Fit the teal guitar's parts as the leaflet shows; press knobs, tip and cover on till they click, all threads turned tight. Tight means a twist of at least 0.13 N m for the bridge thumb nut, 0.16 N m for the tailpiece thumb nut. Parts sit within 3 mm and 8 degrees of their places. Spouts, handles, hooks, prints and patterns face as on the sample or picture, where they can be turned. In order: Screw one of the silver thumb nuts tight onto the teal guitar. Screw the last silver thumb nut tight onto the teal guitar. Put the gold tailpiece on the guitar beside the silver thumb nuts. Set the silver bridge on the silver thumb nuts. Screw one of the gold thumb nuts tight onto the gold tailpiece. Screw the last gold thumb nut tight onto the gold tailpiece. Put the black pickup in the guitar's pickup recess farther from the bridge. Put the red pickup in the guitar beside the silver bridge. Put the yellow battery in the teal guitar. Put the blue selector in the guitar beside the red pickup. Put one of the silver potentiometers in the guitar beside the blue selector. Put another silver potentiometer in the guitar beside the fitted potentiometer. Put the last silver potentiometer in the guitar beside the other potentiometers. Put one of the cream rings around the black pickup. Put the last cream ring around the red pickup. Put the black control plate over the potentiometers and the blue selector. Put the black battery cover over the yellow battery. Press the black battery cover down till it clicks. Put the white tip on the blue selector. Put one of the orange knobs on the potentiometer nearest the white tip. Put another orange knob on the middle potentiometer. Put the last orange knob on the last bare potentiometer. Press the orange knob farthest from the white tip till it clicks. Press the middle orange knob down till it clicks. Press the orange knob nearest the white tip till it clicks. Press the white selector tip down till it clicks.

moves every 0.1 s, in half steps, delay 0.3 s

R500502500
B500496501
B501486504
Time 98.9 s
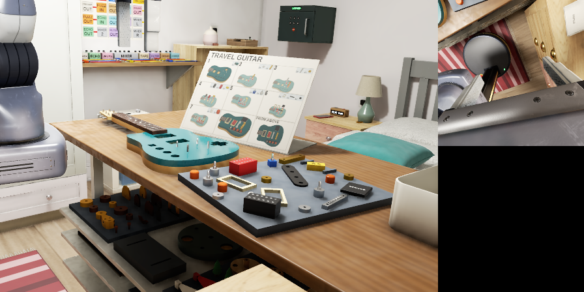C515 R472508431500600501552501415110e404432478

B502473509
B503460513
B504450516
B504443518
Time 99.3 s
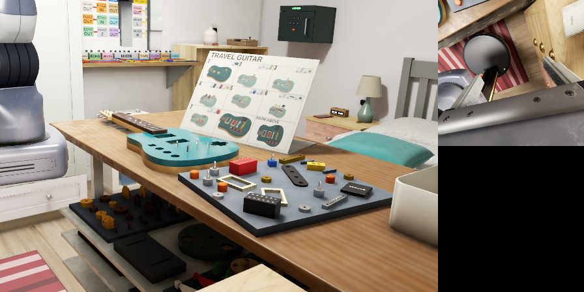C515 R474508429500600500553500415110e406432476

B504439519
B505439519
B505443518
B504449517
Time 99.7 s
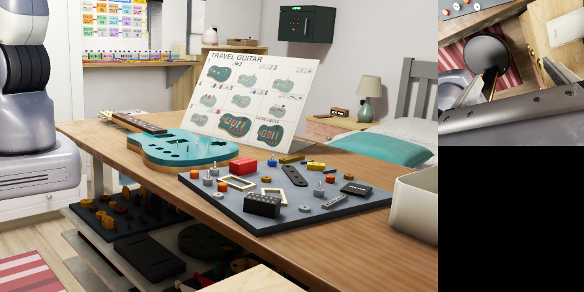C515 R490508416500600501557500418110e418432460

B503458514
B502470510
B501482506
hold
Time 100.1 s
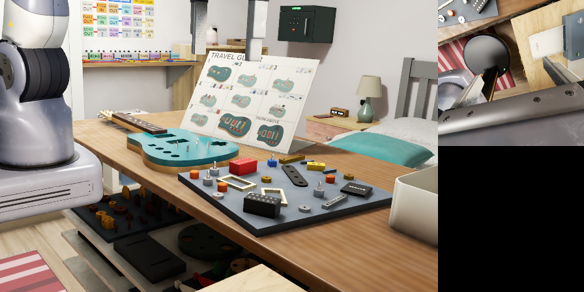C515 R509508402500600501561501421110e435432442

hold
hold
hold
hold
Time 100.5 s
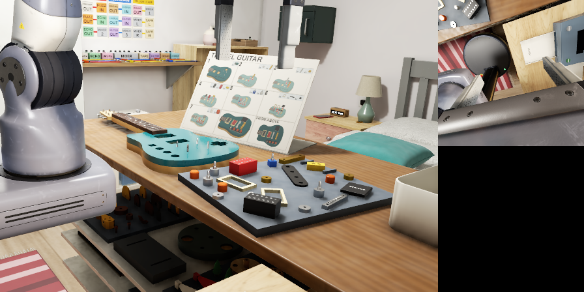C515 R516509396499600501562501422110e440432436

hold
hold
hold
hold
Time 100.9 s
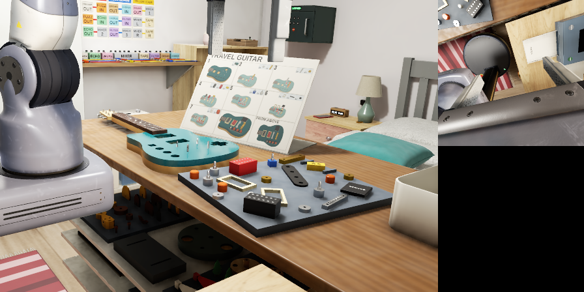C515 R514508399500600501562501422110e437432438

R504510509500494500460 B500500500
R511518519500484500460
R522532532500470500460
R532546548500458500460
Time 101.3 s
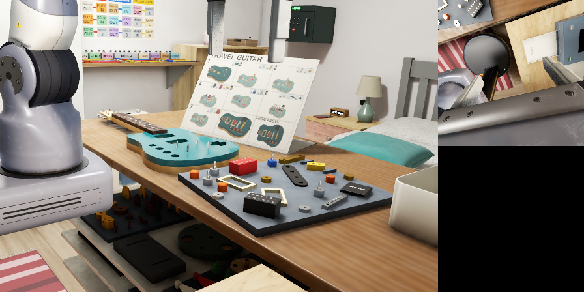C515 R514508399500600501563501422110e438432438

R540556559500448500460
R544562563498442499460
R546564564498440499468
R546564564500438500500
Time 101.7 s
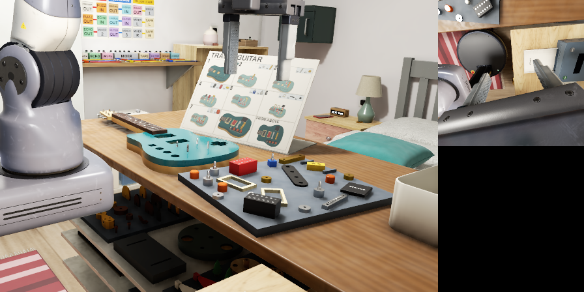C515 R520516406499600501581501441074e442432437

R546564564500440500500
R546564564501440498500
R541558559501446498500
R534550551500452500500
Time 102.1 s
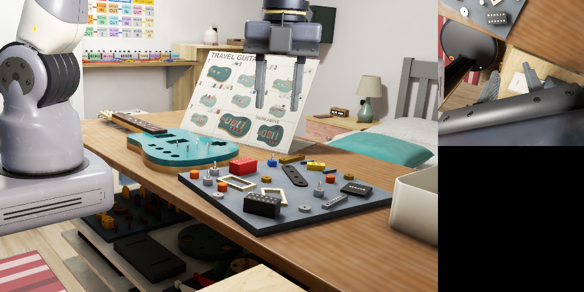C515 R530530420499600500599501484038e452435438

R524536537500466500500
R514522521501480498500
R503510511
hold
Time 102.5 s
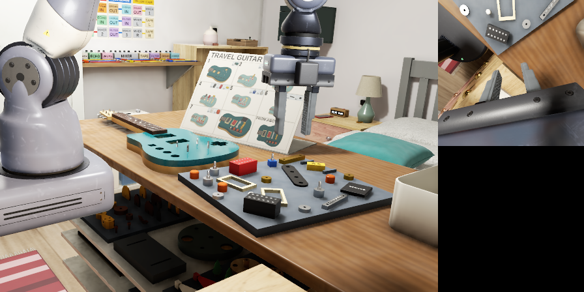C515 R539542432499600500597501523038e464440440

hold
hold
R499502502
R499504502
R502510505
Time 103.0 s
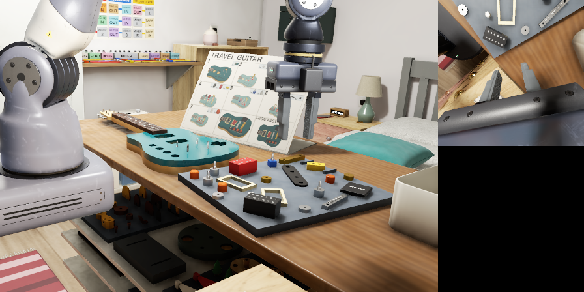C515 R540543433500600500596500528038e466441441

R507520513
R517536524
R525552535
R532568543
R533574546
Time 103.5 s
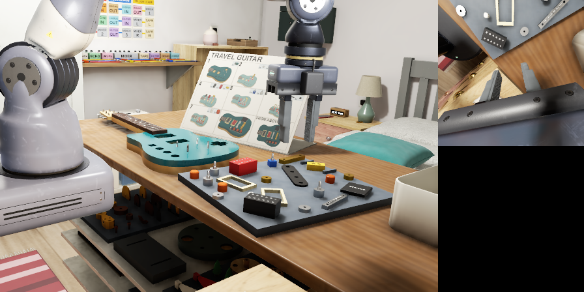C515 R541545434500600500596500528038e468442442

R526574538
R518566527
R509548513
R502530505
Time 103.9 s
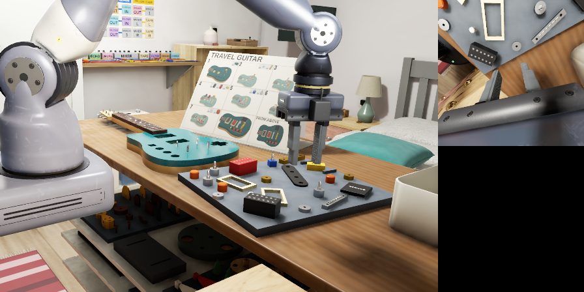C515 R548559443499600500596501528038e479449445

R499514502
hold
hold
hold
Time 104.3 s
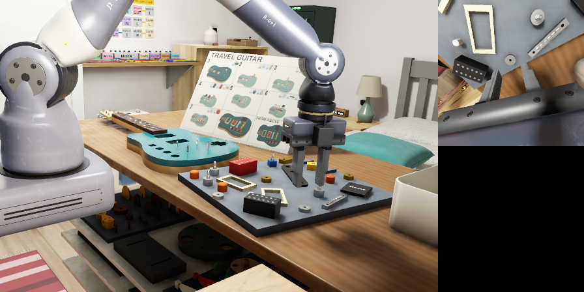C515 R551570446500600500596500528038e486455446

hold
hold
R494502504
hold
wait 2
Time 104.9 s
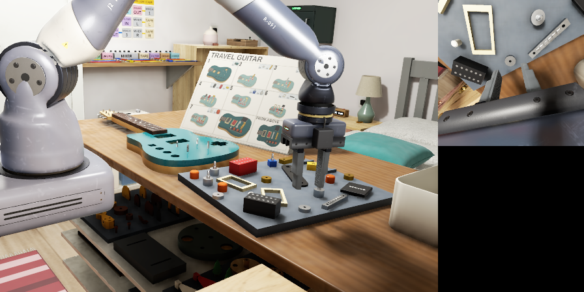C515 R551570446500600500596500528038e486455446

R497512501502498501500
R496526503502494501500
R496542503500488500500
R496552503500486500500
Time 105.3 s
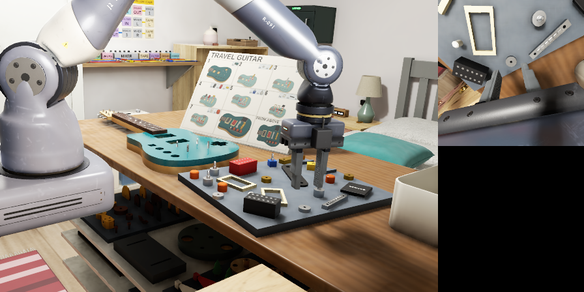C515 R550571447500600500596500528038e486455447

R497544501500492500500
R497530501
hold
R496504503
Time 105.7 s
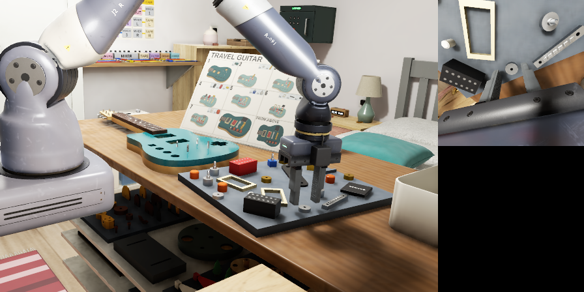C515 R550580447499600501593501536038e490459447

hold
hold
R497500501500498500478
hold
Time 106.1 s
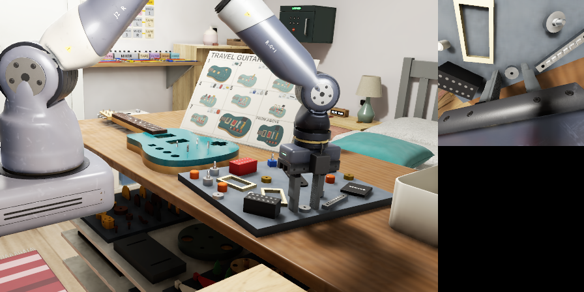C515 R550582447499600501593500536038e492461447

hold
R500502500
hold
R497502501
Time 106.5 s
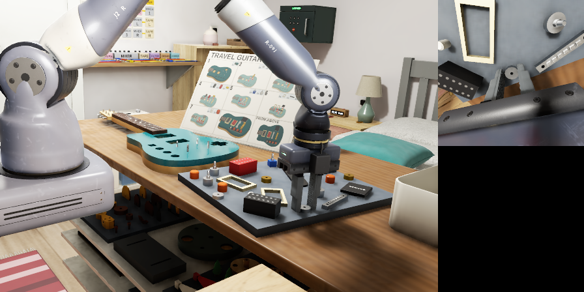C515 R550582447499600501593501537023e492461447

R497500501500500500492
R497488501
R496472503
R489448517500494500500
R480432535500482500500
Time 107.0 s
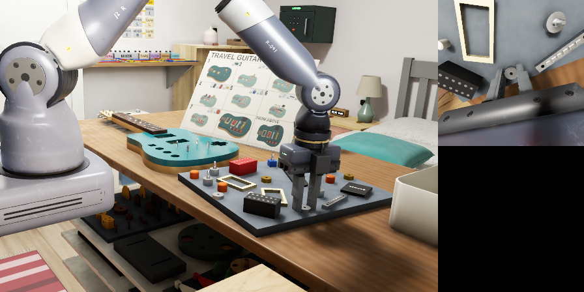C515 R550582447499600501593501537023e492461447

R463442560500468500500
R451460583500456500500
R445480595500448500500
R445494598500448500500
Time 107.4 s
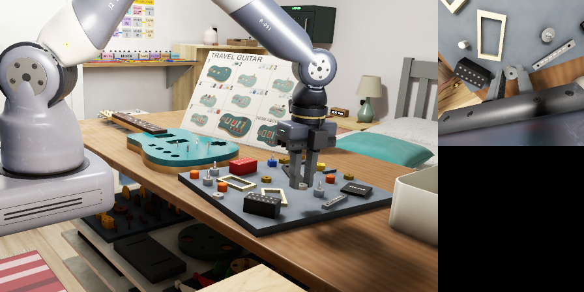C515 R547570452499600501589500545023e486455448

R445500598500448500500
R444502597502448501500
R444502597502448501500
R443502599501446498500
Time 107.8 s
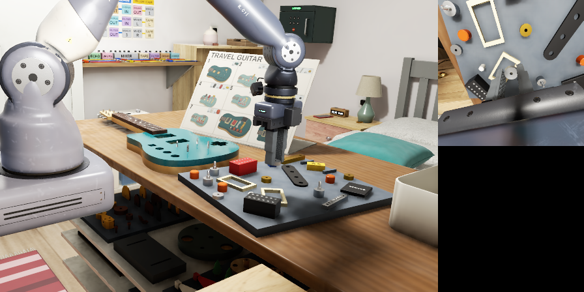C515 R535566473499600500565500576023e477449457

R444502597501446498500
R444500597502448501500
R445502595502448501500
R444502597500448500500
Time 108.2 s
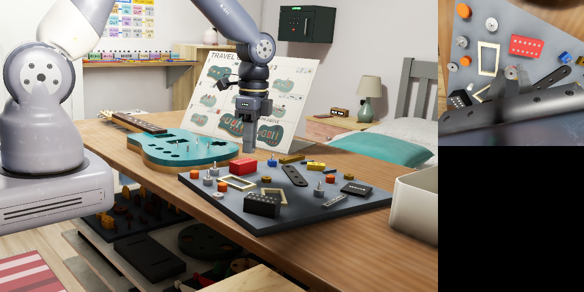C515 R523566494500600500529500596023e471447467

R445500598500448500500
R445502598502448501500
R444504597502448501500
R443504594500448500500
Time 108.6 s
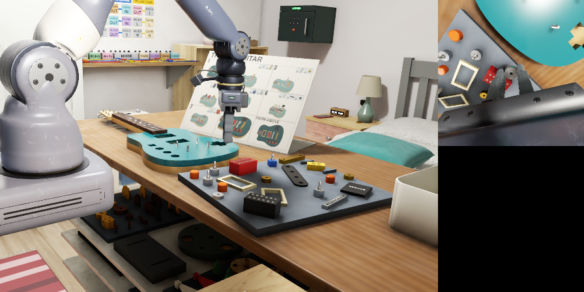C515 R511566515500600500489500599023e465447478

R446506592500450500500
R455512580502458501500
R468518553502472501500
R484518528501486498500
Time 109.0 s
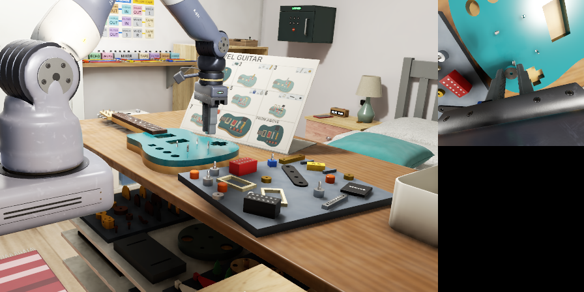C515 R499566536500600500451500587023e460450488

R493512510501494498500
hold
R498502499
R497502501
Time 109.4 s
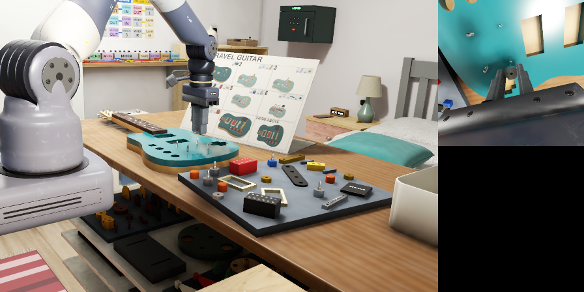C515 R493570546500600500436500577023e458454496

hold
hold
hold
R500502500
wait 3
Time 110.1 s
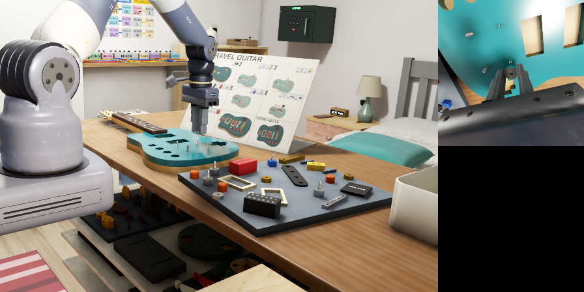C515 R493570546500600501436499576023e458454496

R495506497
R493510496
R490512497
R490512497499500502500
R494510499
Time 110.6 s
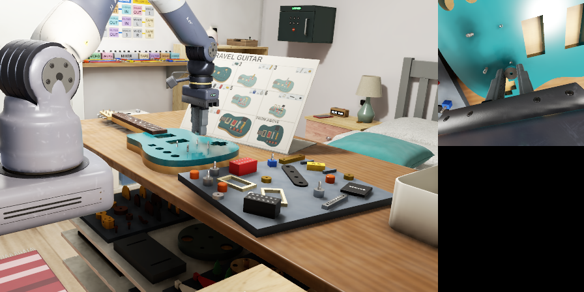C515 R493571545500600501436499577023e458454496

R496510500
R497514501
R497518501
R499518502
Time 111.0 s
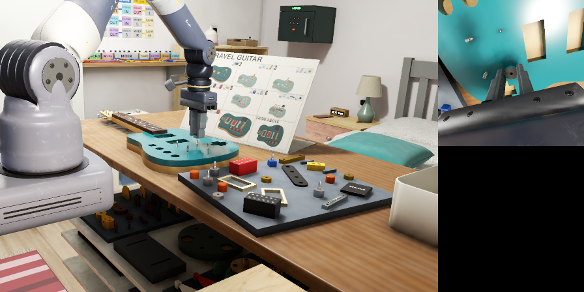C515 R492573545499600500436499577023e458455497

R497516501
R497512501
hold
hold
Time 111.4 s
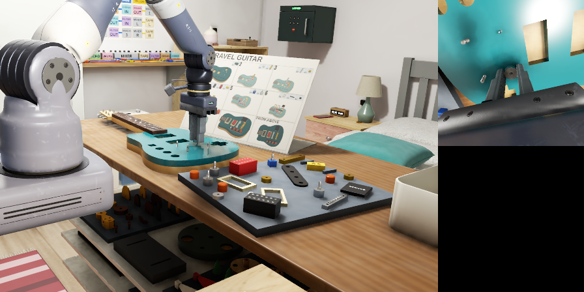C515 R492576545499600500436499577023e459457498

R497504501500526500500
R496504503500556500500
R496504503500582500500
R496504503500598500500
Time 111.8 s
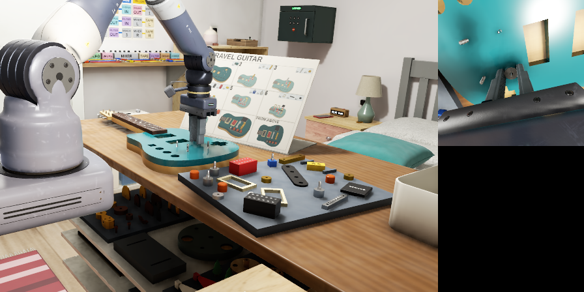C515 R491577545499600500438499578023e459457499

R496504503500606500500
R498504504500608500500
R498504504500608500500
R498504504500610500500
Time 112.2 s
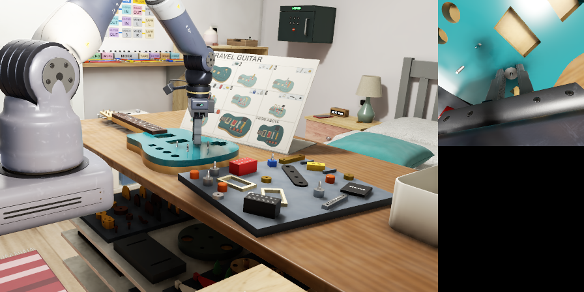C515 R491577545499600500497500600023e459457499

R498504504500608500500
R499504502500608500500
R499504502500608500500
R501504503500610500500
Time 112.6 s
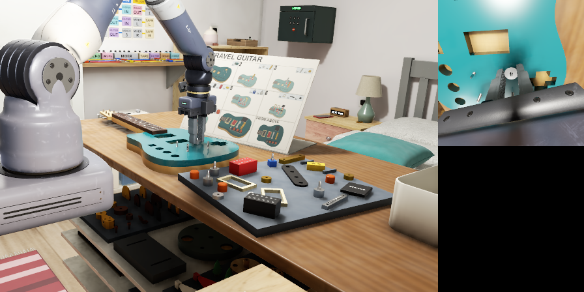C515 R492577545500600500571500571023e459457499

R501504503500608500500
R502504501502608501500
R500504500502608501500
R500504500500610500500
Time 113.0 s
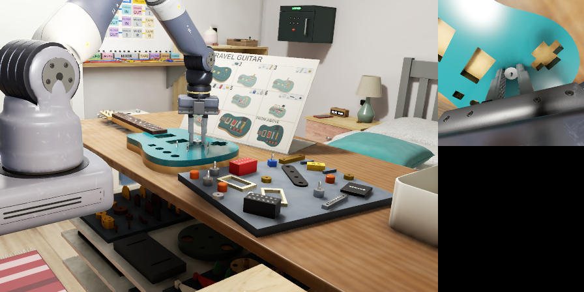C515 R492577546500600500600500497023e459458499

R500504500500610500500
R500504500502610501500
R500504500502610501500
R498504499500608500500
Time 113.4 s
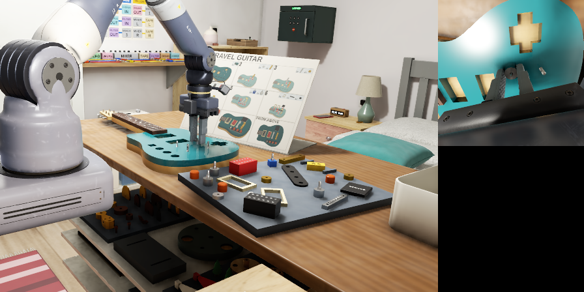C515 R492577545500600500567500426023e460458499

R498504499500608500500
R498504499502608501500
R498504499502610501500
R496504498500608500500
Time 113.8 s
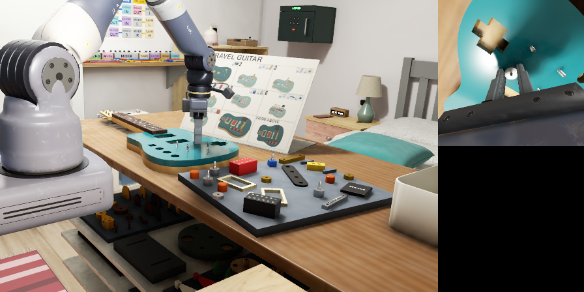C515 R492577545500600500492500400023e460457499

R496504498500608500500
R496504498500608500500
R496504500500606500500
R496504500500606500500
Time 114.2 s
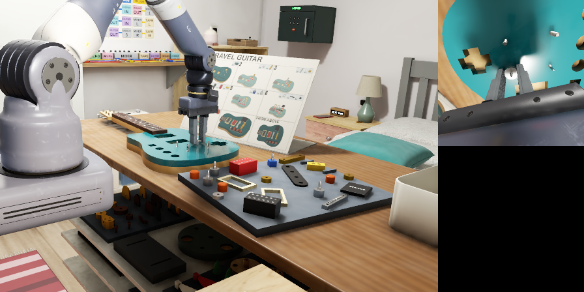C515 R492577545500600500422500438023e460457499

R496504500500590500500
R496504500500570500500
R497504501500538500500
R497504501500514500500
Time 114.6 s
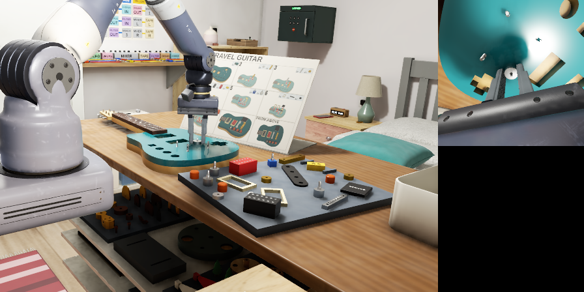C515 R492577545500600500401500511023e460457499

hold
hold
R498504499500500500510
R498504499500500500508
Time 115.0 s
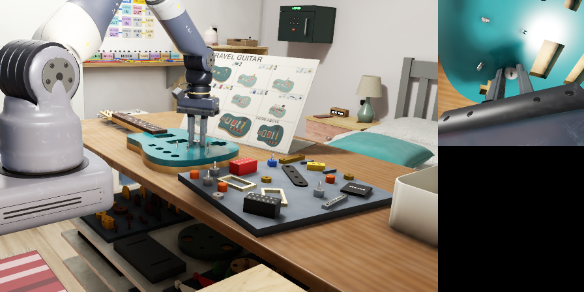C515 R492577545500600500406500535023e459457499

hold
hold
R496500503500486500500
R498498504500460500500
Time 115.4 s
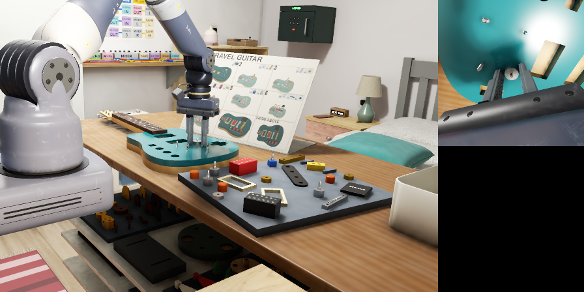C515 R492577544500600500406500535031e460457499

R500498504500432500500
R500500504500410500500
R499502502500398500500
R497502501500396500500
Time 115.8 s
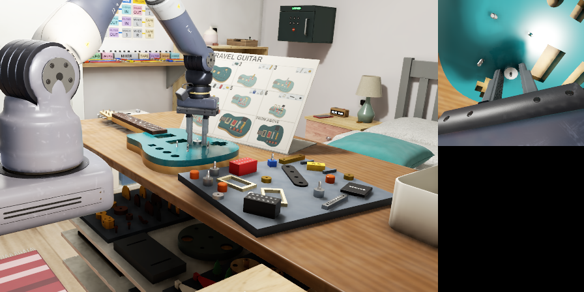C515 R492577545499600500401499515031e459457499

R497502501501394498500
R497502501501394498500
R497500501500396500500
R497502501500394500500
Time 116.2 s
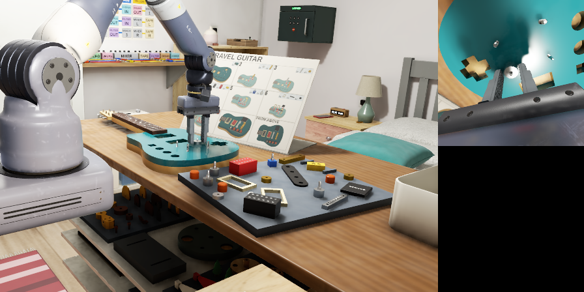C515 R492577545499600500419500441031e460457499

R497502501500394500500
R497502501498394499500
R499502502499392497500
R499502502500394500500
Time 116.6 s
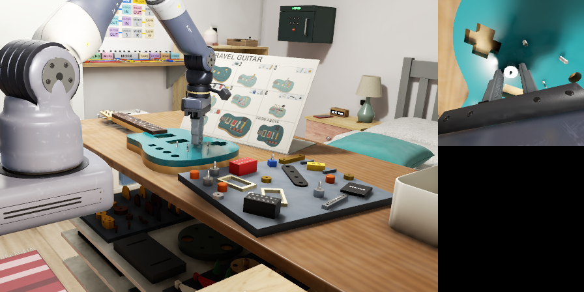C515 R492577545499600501486501401031e460457499

R498500499500394500500
R498502499500394500500
R497502501500394500500
R497502501501394498500
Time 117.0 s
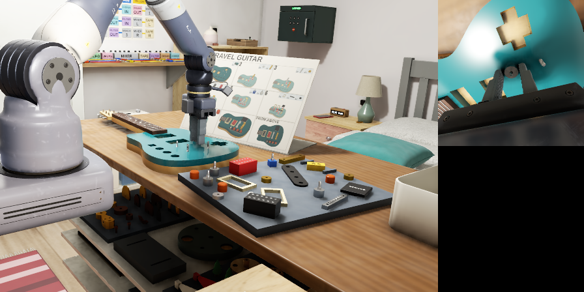C515 R492577545499600500563501422031e460457499

R497502501501394498500
R497502501498394499500
R499502502498392499500
R499502502500394500500
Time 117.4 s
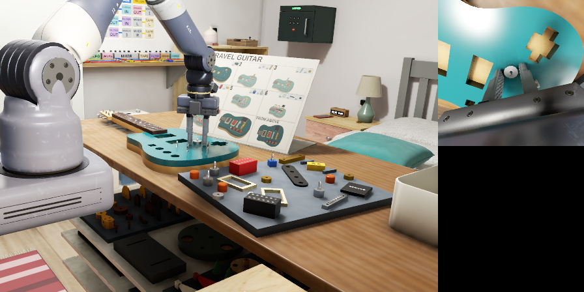C515 R492577545499600501600501491031e460457499

R497500501500394500500
R497500501501392498500
R497502501501392498500
R497502501500394500500
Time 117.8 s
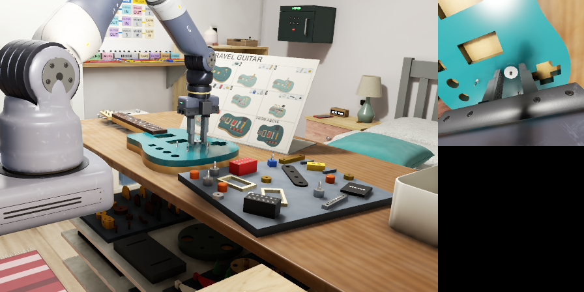C515 R492577545499600500575501566031e460457499

R497502501500394500500
R500502500501392498500
R500502500501404498500
R497502501500422500500
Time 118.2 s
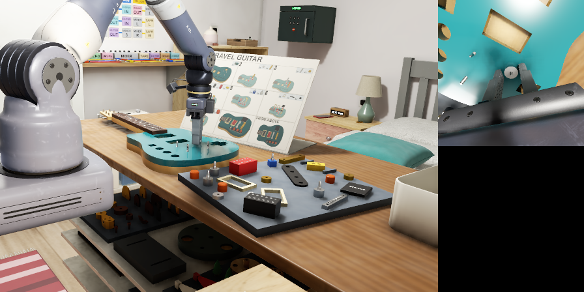C515 R492577545499600500504500600031e460457499

R497502501498448499500
R497502501498476499500
R497500501500494500500
hold
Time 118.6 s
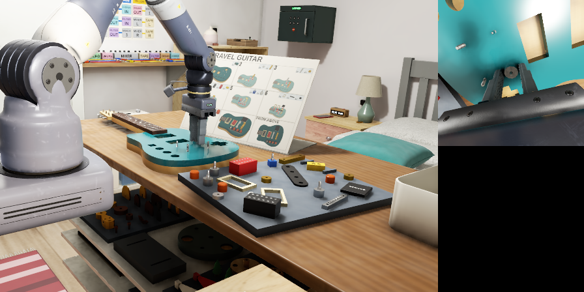C515 R492577545499600500441499581031e460457499

hold
R499502502500500500485
hold
R497502501
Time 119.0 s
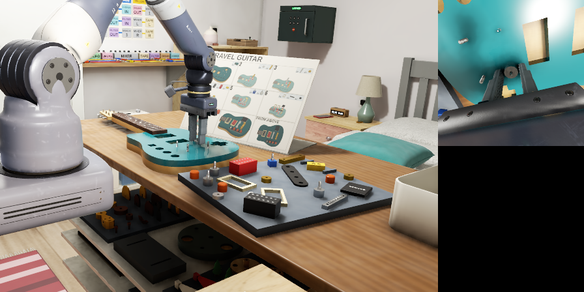C515 R492577545499600500436499577031e460457499

hold
R497502501500516500500
R497502501500542500492
R497502501500568500500
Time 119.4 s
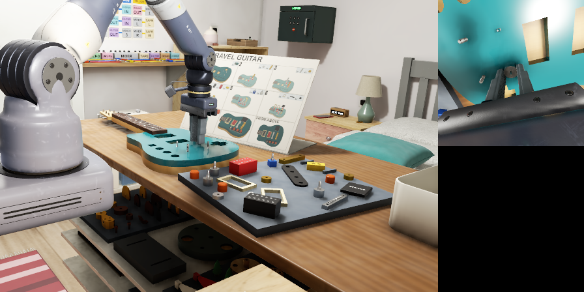C515 R492577545499600500436499577023e460457499

R499502502500590500500
R499502502500602500500
R499502502500606500500
R497502501500608500500
